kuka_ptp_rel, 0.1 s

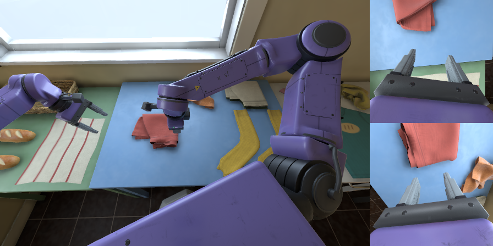R joints 121 42 67 132 64 93 -11, 393 -118 975, 24 -9 -97, 91 -34 25, 56. L joints 102 46 74 86 96 92 -124, 537 170 962, -15 -39 -91, -77 62 -14, 70. Torso joints 731. Base. Head -24 57. Camera 114 -28 1433, 49 -22 -84, -41 -91 0

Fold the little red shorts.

R: PTP_REL {A1 0.24, A2 1.87, A3 -0.64, A4 -2.85, A5 2.36, A6 0.79, A7 -5.53}
R: GRIP(59.8)
